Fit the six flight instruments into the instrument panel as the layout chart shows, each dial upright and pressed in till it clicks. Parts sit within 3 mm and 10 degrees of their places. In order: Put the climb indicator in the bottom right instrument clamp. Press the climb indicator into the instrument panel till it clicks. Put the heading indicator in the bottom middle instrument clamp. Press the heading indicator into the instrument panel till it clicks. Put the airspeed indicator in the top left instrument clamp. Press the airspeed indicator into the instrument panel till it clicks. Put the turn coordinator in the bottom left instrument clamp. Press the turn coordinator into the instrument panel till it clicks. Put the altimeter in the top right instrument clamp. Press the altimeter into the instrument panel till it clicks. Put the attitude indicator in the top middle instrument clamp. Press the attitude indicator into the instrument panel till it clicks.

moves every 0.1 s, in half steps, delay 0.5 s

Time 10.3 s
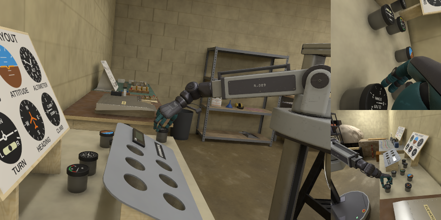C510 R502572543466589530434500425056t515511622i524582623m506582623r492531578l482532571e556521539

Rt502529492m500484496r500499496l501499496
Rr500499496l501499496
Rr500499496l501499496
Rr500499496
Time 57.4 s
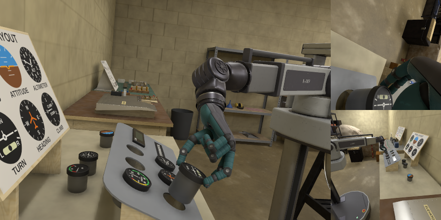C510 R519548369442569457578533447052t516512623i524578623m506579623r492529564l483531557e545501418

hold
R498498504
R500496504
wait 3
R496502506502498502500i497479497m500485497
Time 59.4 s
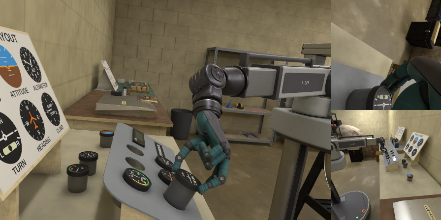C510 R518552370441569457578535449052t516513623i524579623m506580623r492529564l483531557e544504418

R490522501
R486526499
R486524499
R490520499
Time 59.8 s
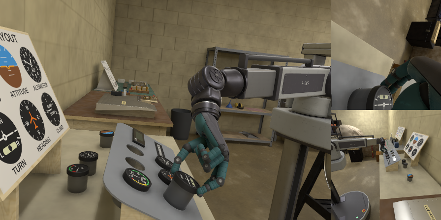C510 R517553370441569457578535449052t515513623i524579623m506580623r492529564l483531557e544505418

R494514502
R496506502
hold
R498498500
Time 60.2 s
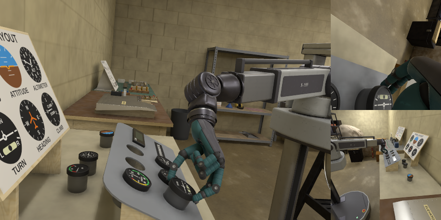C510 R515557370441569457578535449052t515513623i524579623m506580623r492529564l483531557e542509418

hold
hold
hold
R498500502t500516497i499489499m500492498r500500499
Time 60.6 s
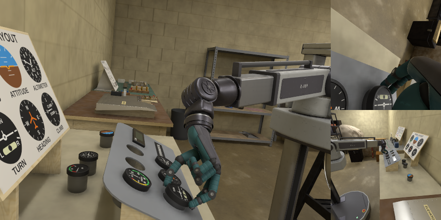C510 R514560370441569457578535449052t515513623i524579623m506580623r492529564l483531557e541511417

R498502502t501500500i500501500m500501500r500500501l500500501
Rt500499500r499500500l499500500
R498500500r500500499l500500499
Rt499500500i499500500m500501500r500500499l501500500
R500498502t499499500i500501500l501500500
R502494502t500496499i500505500m500505500r500500501l501500501
R502492502t500494500i500508500m500507500r500501506l500499505
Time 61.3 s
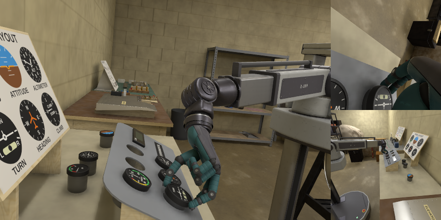C510 R514560370441569457578535449054t515512623i524580623m506581623r492529564l483531557e540512417

R502488500502500502500t500496500i500506500m500505500l500501509
R502482502502500504500t500499500l500500506
R491476510504502508500r499502507l500500506
R479476519505504512500r499502507l500500505
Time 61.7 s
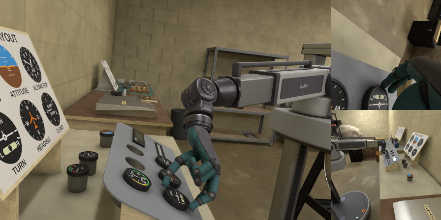C510 R514560370441569457578535449056t515511623i524581623m506582623r492529564l483531556e540512417

R471484521505504510500r500501504
R471496517504502506500r500500502l500501502
R478510509r500500501l500501502
R486516503t500501500l500501502
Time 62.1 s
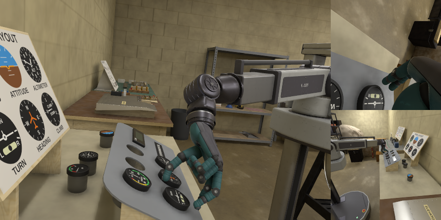C510 R515557370440568458578537449068t515506623i524589623m507588623r492530571l482531563e542509417

R492512500l500501502
Ri501500500
hold
Ri502500500
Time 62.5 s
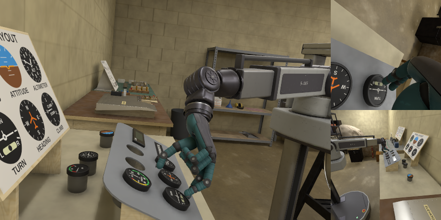C510 R510554373435565461574544449068t515506622i524589623m507588623r492531577l482531568e541506419

R492506498t500498500i503503500m500503500
R494500500500504500500t500494500i503507499m500506500
R494490504498508496500t500491500i503512498m500509500
R483472513497512486500t500492500i503513497m500508500
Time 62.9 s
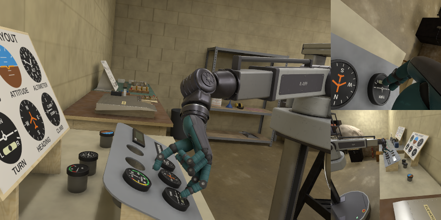C510 R509555374435566461574543449067t515506622i522588623m507588623r491531578l482532570e539507419

R469454526497516476500i500506499
R446446545498520468500i499500500
R425444560498522464500i498498501
R412448572500522464500
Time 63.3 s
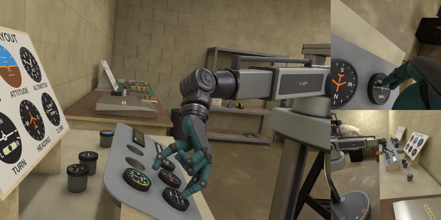C510 R508555374436566462574543449071t515504622i523589623m507591623r491531578l482532570e539507419

R406456579502524468500
R404464585501524474500
R406474585501522478500
R407484589501522480500
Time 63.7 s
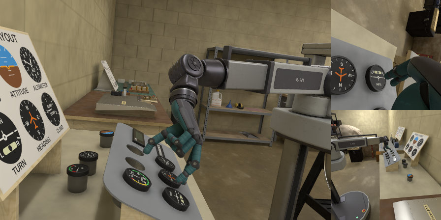C510 R502547380443575467574530439088t515497622i525600620m507599623r491531578l482532570e530500423

R409494591501520484500
R413506594501520490500
R415518596500520494500
R423536594498520498500
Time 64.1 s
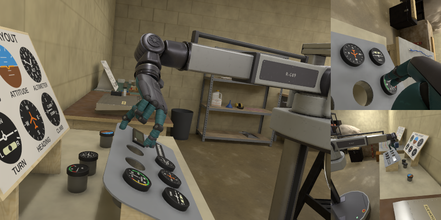C510 R484538396458587476568513427088t515496622i524599621m507599623r491531578l482532570e507491436

R431554589496518500500
R444576577494516502500
R459588560494514504500
R476588537498510502500
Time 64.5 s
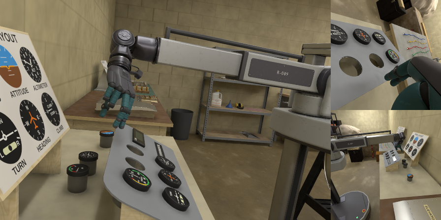C510 R465536416465592481557505418088t515496622i524599621m507599623r491531578l482532570e487490452

R489574515500506500500
R498554504
R500532500
R500514500
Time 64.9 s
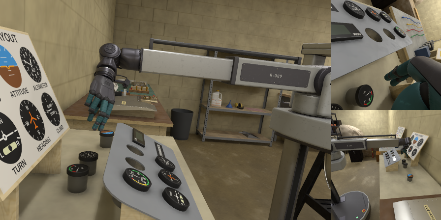C510 R450547434465592483546501411088t515496622i524599621m507599623r491531578l482532570e476500469

R500504500
hold
hold
hold
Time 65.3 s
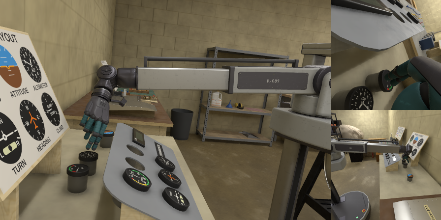C510 R447563439463592483541500409088t515496622i524599621m507599623r491531578l482532570e475514474

hold
hold
R500500498
hold
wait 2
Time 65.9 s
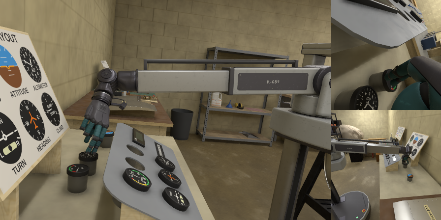C510 R447565439463592484541500409088t515496622i524599621m507599623r491531578l482532570e475516474

R502508500t500502500i500497501m500498500
R502520500t500506500i500494502m500494500
R502530500t500509500i500491502m500491500
R502534502t500510500i500490502m500490500
R502530502t500510500i500489501m500489500
R500520500t500508500i500489500m500489500
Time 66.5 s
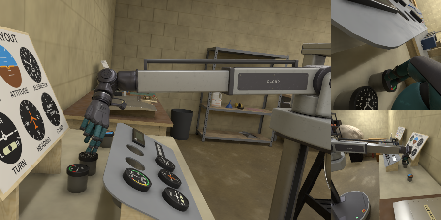C510 R447565439463592484541500409088t515496622i524599621m507599623r491531578l482532570e475516474

Rt500507500i500491500m500489500
R500504500t500502500i500493500m500495500
Rt500501500i500499500m500497499
R498502500t501514498i499495500m500492498r500499496l501500498
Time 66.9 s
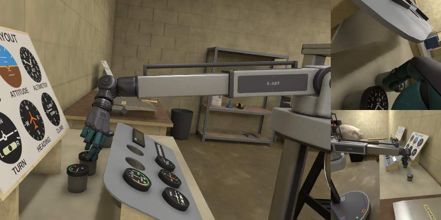C510 R447571439463592483541500409067t515506622i524588623m507589623r491531578l482532570e476521474

Rt502526495i499489499m499487496l502499496
Rt502528494i499487499m499485496r500499496
Rt502530492i499483497m499481495r500499496l502499496
Rr500499496l501499496
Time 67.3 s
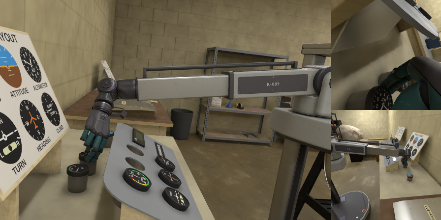C510 R448573439463592483541500409055t515510623i524579623m507580624r491531578l482532570e476523474

Rr500499496l501499496
Ri498483498r500499496l501500496
R500498500m500481495r500499496
R500490500r500499496l500500498
R498476500r500499496l500500498
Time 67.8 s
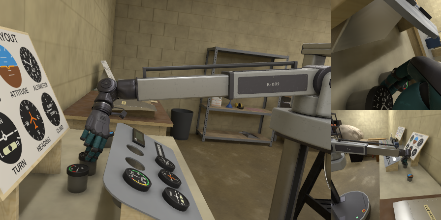C510 R447573439463592484541500409052t515512622i524579623m506579623r492530574l483531565e475523474

R498450498
R500424496500496502500r500500497l500501499
R507400484500486502500
R512386471500478504500
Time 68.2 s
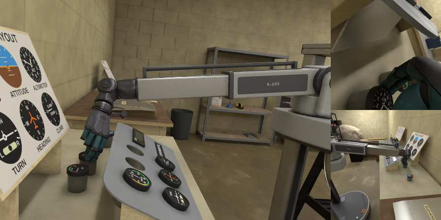C510 R447573439463592484541501409052t516513623i523579623m506579623r492529569l484530560e476523474

R524382455502472506500t501530492r500501498
R539388446504466508500
R559400441503460510500
R579418440501456514500
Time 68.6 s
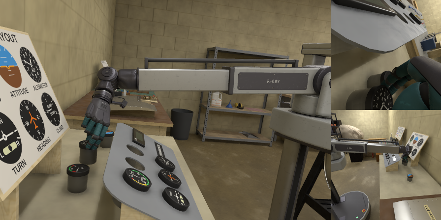C510 R448561439463591483543501410052t516513623i523579623m506579623r492528566l483531557e476514474

R599446443503454520500
R615472446505452526500
R621504454505454528500
R614530464505456528500
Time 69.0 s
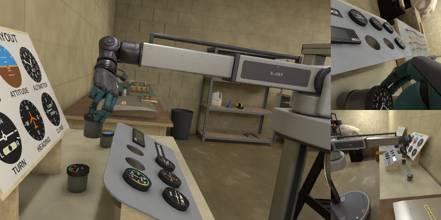C510 R454536429463590476562505422052t516513623i523579623m506579623r492529565l483531557e477493466

R591548475505464526500
R563554485505472520500t500530492r500500498
R532546494505482514500
R510530499504490508500
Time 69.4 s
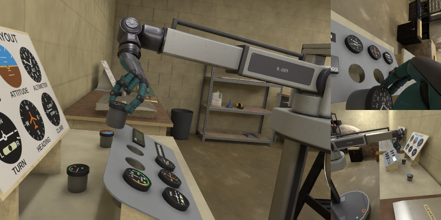C510 R476527417458584466582520447052t516513623i523579623m506579623r492529565l483531557e493481454

R500514500502494502500
R498504500
hold
hold
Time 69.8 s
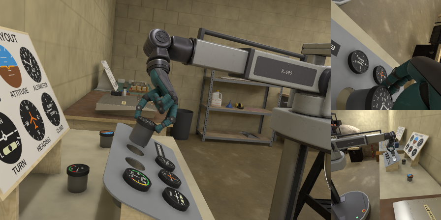C510 R492535412453578458588535467052t516513623i523579623m506579623r492529565l483531557e514487447

R498502506500502502500
R495504510
R496504508500500502500
R494504502
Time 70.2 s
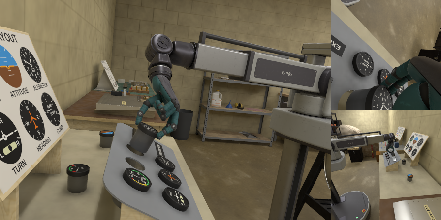C510 R494539411452577457588539473052t515513623i523579623m506579623r492529564l483531557e516490446

R494506500
R494508500
R496508500
R496508500
R496508500
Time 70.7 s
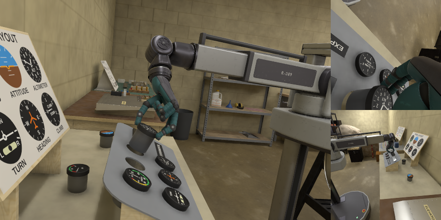C510 R493540413451576457587540472052t515513623i523579623m506579623r492529564l483531557e516491447

R494508502
hold
hold
R500500500
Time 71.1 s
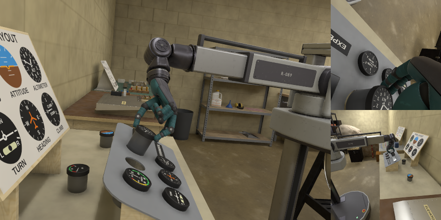C510 R492541412451576457587540472052t515513623i523579623m506579623r492529564l483531557e515492447

Rt499530492l501500500
hold
R494510500
R490520499
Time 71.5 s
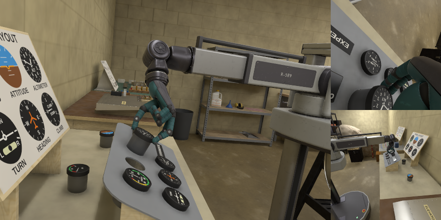C510 R491543412451576457587540472052t515513623i523579623m506579623r492529564l483531557e514494447

R486526499
R486526499
R488520499
R492514500t502529492m500481495
hold
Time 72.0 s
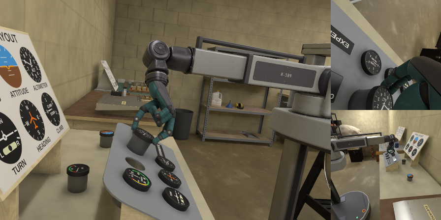C510 R491544412451576457587540472052t514513622i523579623m506580623r492529564l483531556e514494447

hold
hold
R500502502t501515497i499491499m500490498r500500499
R498502502t499500500i499500500m499500500r500500501
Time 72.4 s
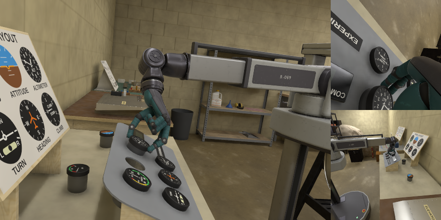C510 R488549412451576457587540472052t514513622i523579623m506580623r492529564l483531556e511499446

R498502500t500499500i500501500m500501500r499500500
Rr500500499
Rt500500499i500501500m501500500r500500499
R500498502t499499500m500501500
